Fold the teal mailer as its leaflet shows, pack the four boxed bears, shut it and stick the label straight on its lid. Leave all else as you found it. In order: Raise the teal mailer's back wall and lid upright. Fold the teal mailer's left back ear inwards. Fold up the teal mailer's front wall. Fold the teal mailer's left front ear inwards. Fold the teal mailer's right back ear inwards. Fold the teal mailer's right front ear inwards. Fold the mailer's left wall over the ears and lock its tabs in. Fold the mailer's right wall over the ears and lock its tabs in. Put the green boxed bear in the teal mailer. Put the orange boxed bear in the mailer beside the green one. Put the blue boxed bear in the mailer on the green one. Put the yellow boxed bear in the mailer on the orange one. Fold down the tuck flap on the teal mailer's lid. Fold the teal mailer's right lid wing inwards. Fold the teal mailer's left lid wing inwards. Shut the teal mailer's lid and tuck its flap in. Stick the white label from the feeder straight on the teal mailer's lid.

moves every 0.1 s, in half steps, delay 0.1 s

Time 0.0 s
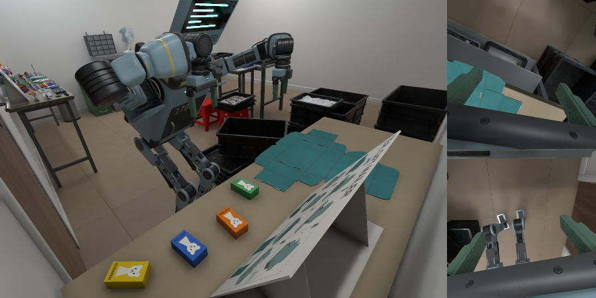C531 R477569439500600500445500417110e418531393 L563581507500600500555499584110e558537583

hold
R500494500e510514494 L500494500e502510499
R499480503e526532489 L500478500e509522495
R500464500e538536489 L500464500e510522489
R500454500e539526496 L500452500499500498500e506508487
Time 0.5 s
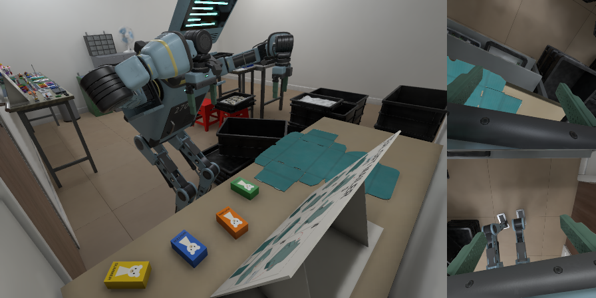C531 R477564439500600500445500416110e423536391 L563576507500600500555500584110e559540582

R500450500e536514502 L500448500e505496488
R498454501e525498504 L500454500e501492486
R500458500e512478505 L500458500e500486488
R502462499e500466504 L500464500e497486490
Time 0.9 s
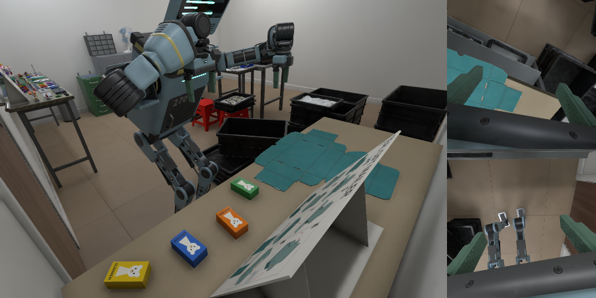C531 R477552439500600500445500416110e429535392 L563564507501600500555499584110e559538579

R501472502e493464504 L500474500501500502500e497490490
R501490502 Le499504494
hold
hold
